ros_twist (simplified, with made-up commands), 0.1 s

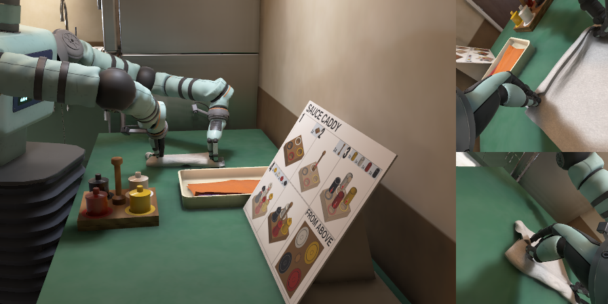R 355 241 26, -2 15 -99, -2 99 15, 0, tips 17 46 99, 18 71 107, 5 36 104. L 517 264 25, -1 9 -100, -9 99 10, 0, tips 9 -38 105, 17 -37 104, 3 -47 106. Base. Camera 733 -1150 483, -11 95 -29, 99 12 1

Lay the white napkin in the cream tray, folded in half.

right_twist: {linear: {x: 0.000, y: 0.000, z: 0.000}, angular: {x: 0.00, y: 0.00, z: 0.00}}
right_gripper: {position: 0.000}
right_thumb: {thumb_x: 0.000, thumb_y: 0.000, thumb_z: 0.000}
right_index: {index_x: 0.000, index_y: 0.000, index_z: 0.000}
right_middle: {middle_x: 0.000, middle_y: 0.000, middle_z: 0.000}
left_twist: {linear: {x: 0.000, y: 0.000, z: 0.000}, angular: {x: 0.00, y: 0.00, z: 0.00}}
left_gripper: {position: 0.000}
left_thumb: {thumb_x: 0.000, thumb_y: 0.000, thumb_z: 0.000}
left_index: {index_x: -0.010, index_y: 0.000, index_z: 0.000}
left_middle: {middle_x: 0.000, middle_y: 0.000, middle_z: 0.000}
cmd_vel: {linear: {x: 0.000, y: 0.000}, angular: {z: 0.00}}
